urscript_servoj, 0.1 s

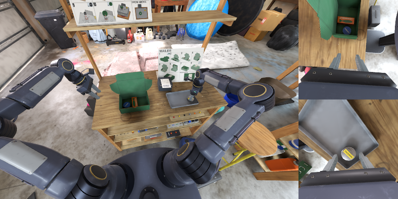R joints 54 45 46 77 -54 70 -51, 496 -462 935, 0 0 -100, 78 -62 0, 68. L joints 40 45 67 77 -41 84 -67, 526 222 1080, 0 -34 -94, -100 1 0, 46. Torso joints 554. Base. Head -12 52. Camera 47 -15 1561, 61 -12 -79, -20 -98 0
servoj([0.9426, 0.7832, 0.8018, 1.3428, -0.9356, 1.2293, -0.8888]) # right
rq_move(96) # right
servoj([0.7046, 0.7805, 1.1721, 1.3388, -0.7086, 1.4702, -1.1633]) # left
rq_move(148) # left
set_torso([0.554])
set_base([0.000, 0.000, 0.0000])
set_head([-0.2017, 0.9018])

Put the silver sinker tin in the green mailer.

servoj([0.9398, 0.8093, 0.7748, 1.3521, -0.9497, 1.1881, -0.8436]) # right
